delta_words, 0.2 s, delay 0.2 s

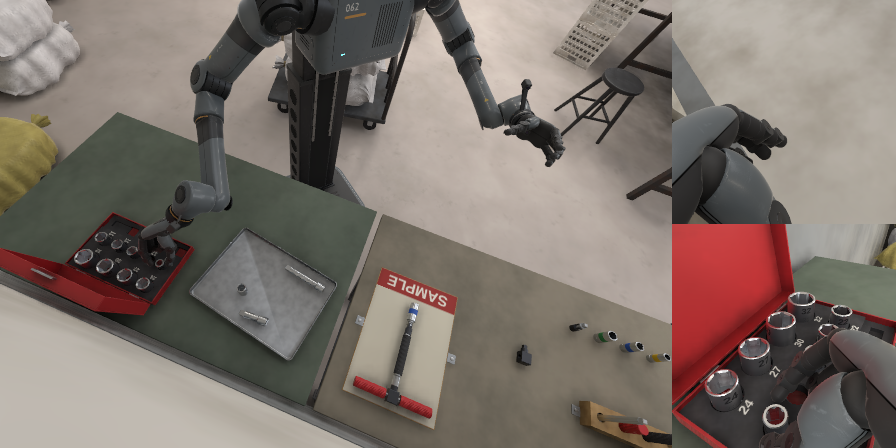R -384 813 305, -2 82 -57, -98 9 15, 15, tips 16 24 124, 25 68 125, 6 43 70, -13 40 62. L 551 512 547, -69 -17 -70, -72 20 66, 96, tips 17 13 122, 29 -106 124, 6 -107 125, -18 -107 121. Base. Camera 854, 10 87 48, 99 -11 0

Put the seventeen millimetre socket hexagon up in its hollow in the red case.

R right 50 up 34 near 14 tipaway 3 ccw 4 open 7t500496500i500504500m500500505r500500504 L right 0
